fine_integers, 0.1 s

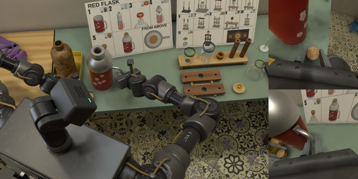R 573 105 105, 45 68 -58, 83 -55 -1, 12. L 432 199 38, 41 -60 -69, -82 -57 0, 40. Base. Camera -149 -326 1320, 47 23 -85, 44 -90 0
57287,10548,10532,-21666,-11583,-11178,1156,43218,19904,3828,22905,-12055,9872,3991,0,0,0

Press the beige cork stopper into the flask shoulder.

57251,10552,10563,-21591,-11573,-11278,0,43211,19915,3927,22907,-12058,9874,3165,3,-1,-4
